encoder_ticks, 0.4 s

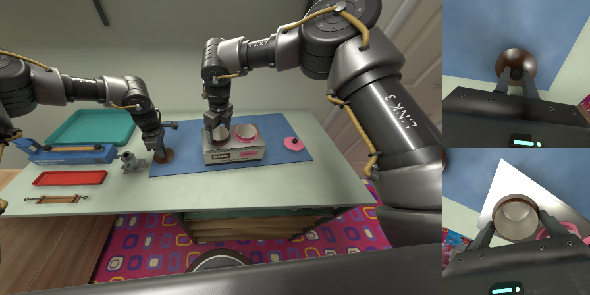R joints 114 0 -118 79 -66 28 -55, 567 -39 127, 0 0 -100, 70 -71 0, 94. L joints 108 21 -126 92 -60 16 -111, 566 213 38, 0 0 -100, -100 1 0, 25. Torso joints 717. Camera 128 -7 540, 66 -6 -75, -9 -100 0
3342,2043,702,2951,1298,2372,1425,94,3275,2287,611,3096,1368,2225,791,25,717

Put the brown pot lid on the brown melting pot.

3346,2045,704,2954,1296,2373,1426,104,3278,2288,612,3098,1366,2227,791,0,717
